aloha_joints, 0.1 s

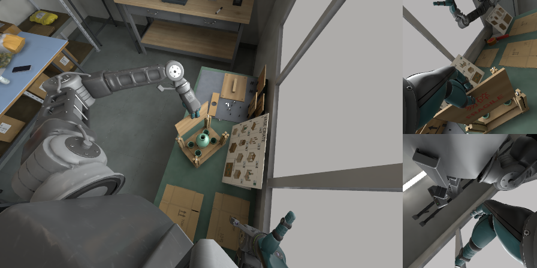R joints -37 16 -17 137 4 75 -5, 255 -161 636, 67 20 72, -68 -23 70, 96, tips 15 -12 123, 21 106 124, 4 106 125, -13 107 122. L joints 17 72 -29 109 106 -72 -75, 405 310 346, 2 -2 -100, 8 100 -2, 1, tips 15 -40 125, 24 -56 125, 6 -55 125, -10 -43 56. Torso joints 605. Base. Head 45 69. Camera 200 39 943, 26 26 -93, 71 -71 0
[0.301, 1.253, -0.507, 1.908, 1.854, -1.255, -1.315, 0.01, 0.015, -0.040, 0.125, 0.024, -0.056, 0.125, 0.006, -0.055, 0.125, -0.010, -0.043, 0.056, -0.641, 0.272, -0.292, 2.391, 0.063, 1.315, -0.089, 1.00, 0.015, -0.012, 0.123, 0.021, 0.106, 0.124, 0.004, 0.106, 0.125, -0.013, 0.107, 0.122, 0.605, 0.000, 0.000, 0.000, 0.784, 1.200]

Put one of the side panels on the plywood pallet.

[0.327, 1.233, -0.542, 1.881, 1.854, -1.266, -1.341, 0.00, 0.016, -0.059, 0.118, 0.022, -0.046, 0.122, 0.005, -0.045, 0.121, -0.010, -0.043, 0.056, -0.641, 0.272, -0.292, 2.390, 0.063, 1.316, -0.089, 1.00, 0.015, -0.012, 0.123, 0.021, 0.106, 0.124, 0.004, 0.106, 0.125, -0.013, 0.107, 0.122, 0.605, 0.000, 0.000, 0.000, 0.782, 1.200]
